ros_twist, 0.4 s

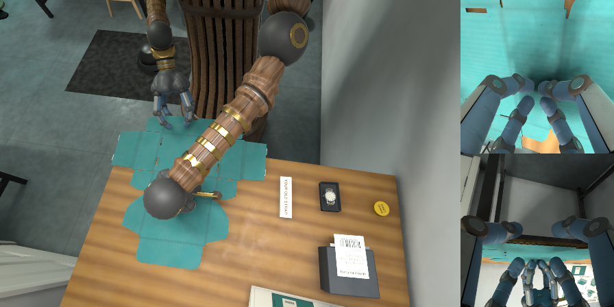R 494 -52 815, 67 21 -72, 27 83 49, 64, tips 0 -42 179, 42 0 179, 0 41 179, -42 0 178. L 733 23 823, -29 -19 -94, 60 73 -33, 16, tips 0 15 176, 20 0 179, 0 -20 179, -19 0 178. Base. Camera 881 234 1531, -38 -10 -92, -17 98 -4

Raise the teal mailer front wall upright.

right_twist: {linear: {x: 0.031, y: 0.000, z: 0.179}, angular: {x: 0.02, y: -0.07, z: 0.00}}
right_gripper: {position: 0.064}
right_thumb: {thumb_x: 0.000, thumb_y: 0.000, thumb_z: 0.000}
right_index: {index_x: 0.000, index_y: 0.000, index_z: 0.000}
right_middle: {middle_x: 0.000, middle_y: 0.000, middle_z: 0.000}
right_ring: {ring_x: 0.000, ring_y: 0.000, ring_z: 0.000}
left_twist: {linear: {x: 0.000, y: 0.000, z: 0.000}, angular: {x: 0.00, y: 0.00, z: 0.00}}
left_gripper: {position: 0.028}
left_thumb: {thumb_x: 0.000, thumb_y: 0.009, thumb_z: 0.005}
left_index: {index_x: 0.000, index_y: 0.000, index_z: 0.000}
left_middle: {middle_x: 0.000, middle_y: 0.000, middle_z: 0.000}
left_ring: {ring_x: 0.000, ring_y: 0.000, ring_z: 0.000}
cmd_vel: {linear: {x: 0.000, y: 0.000}, angular: {z: 0.000}}
